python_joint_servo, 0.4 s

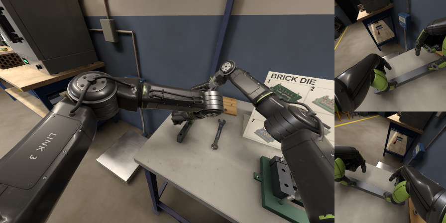R joints 87 25 -70 45 111 -82 -32, 608 -136 84, -29 18 -94, 54 84 0, 24, tips 15 20 124, 15 74 125, 6 44 74, -10 40 66, -22 39 59. L joints 106 -7 -103 81 73 -100 151, 513 -77 67, 29 -17 -94, -51 -86 0, 25, tips 15 -19 125, 15 -75 126, 7 -43 75, -10 -40 66, -22 -40 59. Torso joints 310. Base. Camera 110 -1 441, 78 0 -62, 0 -100 0
right.servo_j([1.525, 0.436, -1.220, 0.780, 1.943, -1.433, -0.554])
right.gripper.move(0.024)
right.move_thumb(0.015, 0.020, 0.124)
right.move_index(0.015, 0.074, 0.125)
right.move_middle(0.006, 0.044, 0.074)
right.move_ring(-0.010, 0.040, 0.066)
right.move_little(-0.022, 0.039, 0.059)
left.servo_j([1.850, -0.126, -1.796, 1.414, 1.269, -1.738, 2.639])
left.gripper.move(0.025)
left.move_thumb(0.015, -0.019, 0.125)
left.move_index(0.015, -0.075, 0.126)
left.move_middle(0.007, -0.043, 0.075)
left.move_ring(-0.010, -0.040, 0.066)
left.move_little(-0.022, -0.040, 0.059)
torso.move(0.310)
base.move(0.000, 0.000, 0.000)

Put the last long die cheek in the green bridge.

right.servo_j([1.500, 0.418, -1.213, 0.740, 1.944, -1.444, -0.612])
right.move_ring(-0.010, 0.040, 0.065)
right.move_little(-0.021, 0.039, 0.059)
left.servo_j([1.851, -0.129, -1.797, 1.411, 1.271, -1.738, 2.637])
left.move_ring(-0.010, -0.040, 0.065)
left.move_little(-0.021, -0.040, 0.058)
